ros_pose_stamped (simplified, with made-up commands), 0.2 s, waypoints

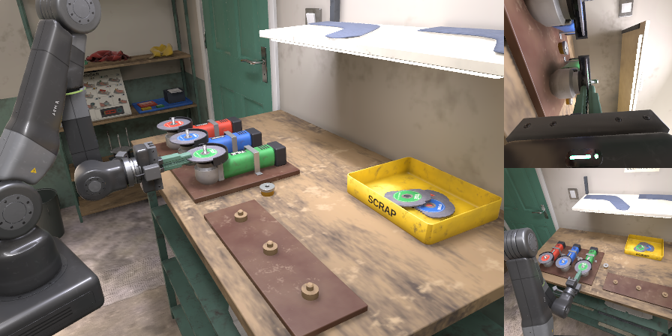R 453 -103 94, 95 -32 0, 0 0 100, 2. Base. Camera -53 -884 474, 62 67 -42, 71 -70 -7
pose: {position: {x: 0.4528, y: -0.1030, z: 0.0944}, orientation: {x: 0.573, y: 0.413, z: 0.413, w: 0.575}}
gripper: {position: 0.0022}
base: {forward: 0.0000, left: 0.0000, turn_left: 0.000}

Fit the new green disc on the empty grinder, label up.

pose: {position: {x: 0.4485, y: -0.1016, z: 0.0944}, orientation: {x: 0.575, y: 0.415, z: 0.411, w: 0.573}}
gripper: {position: 0.0162}
base: {forward: 0.0001, left: 0.0002, turn_left: 0.000}
